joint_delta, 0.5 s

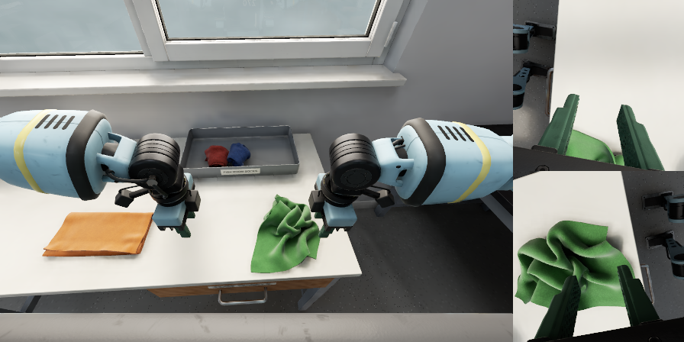R joints 108 42 -100 122 84 -81 -10, 389 -156 933, -1 1 -100, -100 -1 1, 39. L joints 119 40 -113 122 -92 72 -10, 390 164 932, -1 0 -100, 100 0 -1, 40. Torso joints 463. Base. Head 0 48. Camera 156 -1 1379, 67 0 -74, 0 -100 0

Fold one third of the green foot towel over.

R500499500499500500500500 L500501500500500500499500 B498477500 E500500
